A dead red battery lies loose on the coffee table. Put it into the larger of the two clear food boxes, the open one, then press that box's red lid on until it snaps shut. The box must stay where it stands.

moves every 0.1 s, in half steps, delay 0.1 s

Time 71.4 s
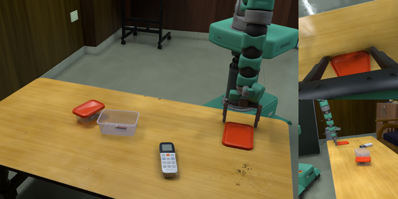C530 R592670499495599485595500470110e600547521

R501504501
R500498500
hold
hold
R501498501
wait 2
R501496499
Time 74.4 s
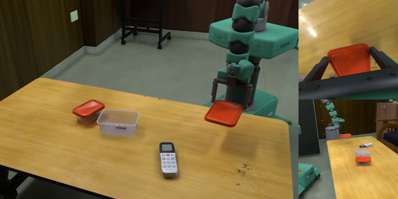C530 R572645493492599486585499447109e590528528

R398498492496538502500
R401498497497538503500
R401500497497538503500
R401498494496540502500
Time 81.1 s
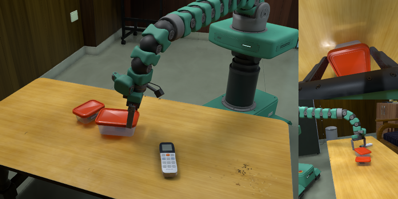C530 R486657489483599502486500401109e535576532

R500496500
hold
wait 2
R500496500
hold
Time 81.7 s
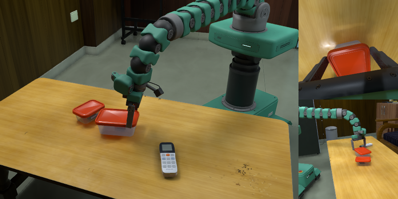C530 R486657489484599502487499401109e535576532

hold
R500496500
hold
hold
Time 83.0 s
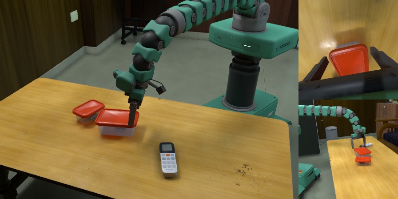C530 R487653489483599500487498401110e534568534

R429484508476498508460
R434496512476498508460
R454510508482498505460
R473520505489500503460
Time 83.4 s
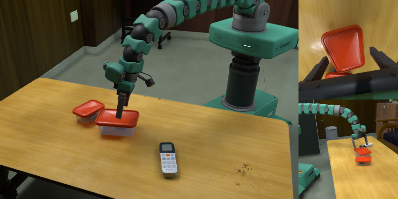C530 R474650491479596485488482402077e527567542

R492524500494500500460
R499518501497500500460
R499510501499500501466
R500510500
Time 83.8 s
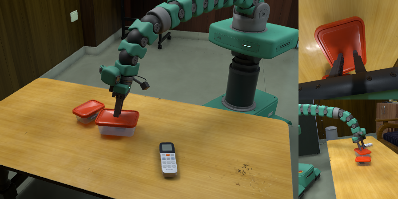C530 R472655491478596481489478403010e526570543

R500508500
R500512500
R500516500
R500520500
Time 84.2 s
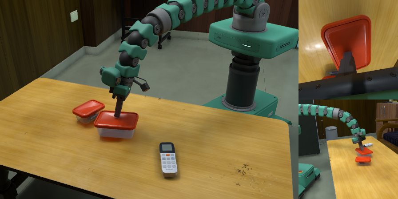C530 R472656491478596481489478403000e526571543

R500524500
R500530500
R501532501
hold
hold
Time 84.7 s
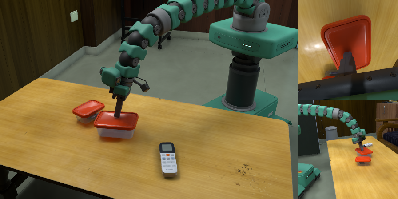C530 R472656491477595480489477403000e526571543

R501506501
R503476503501500499535
R509434505
R513398512501500501540
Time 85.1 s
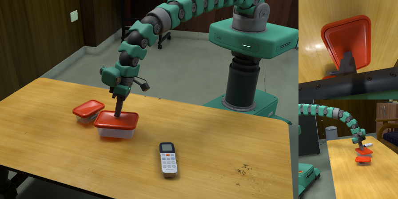C530 R472653491478596480489478403009e527565543

R520392519503500500540
R523400519501500499540
R522420518501500499540
R516444512501500499530
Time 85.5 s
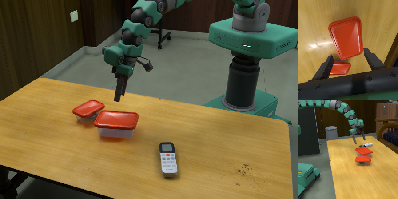C530 R476633494477595481489478403094e531544546

R509470508
hold
hold
hold
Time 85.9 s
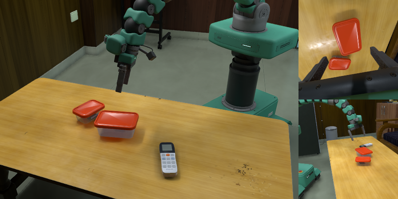C530 R477628496478596481489478403110e532541546

hold
hold
hold
hold
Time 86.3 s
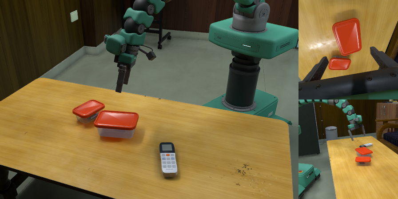C530 R477628496478596481489479403110e532541546

hold
hold
hold
hold
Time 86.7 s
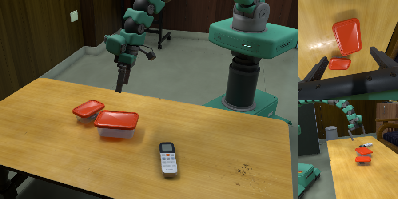C530 R477628496478596481489479403110e532541546

done
